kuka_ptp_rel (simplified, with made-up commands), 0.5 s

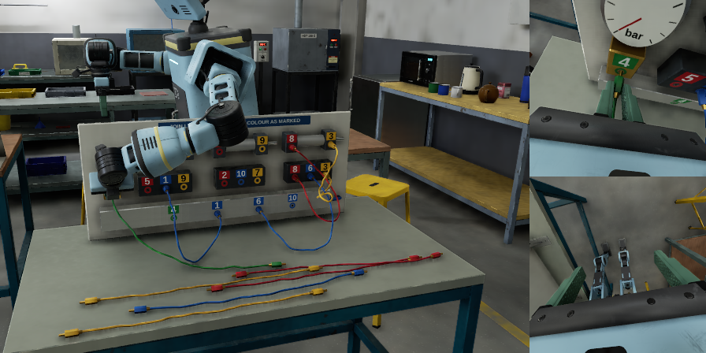R joints 97 35 -79 121 -85 100 -94, 346 -120 326, 0 0 -100, 0 -100 0, 110. L joints 31 77 -41 93 -51 71 84, 353 383 170, -1 -77 -64, -100 0 1, 14. Torso joints 516. Base. Camera 394 1833 671, -31 -90 -30, -95 32 1

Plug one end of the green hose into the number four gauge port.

R: PTP_REL {A1 -0.04, A2 0.22, A3 0.03, A4 0.15, A5 0.00, A6 -0.04, A7 -0.07}
L: PTP_REL {A1 0.26, A2 -0.59, A3 -0.17, A4 1.20, A5 -0.30, A6 -0.38, A7 1.16}
L: GRIP(0.0)
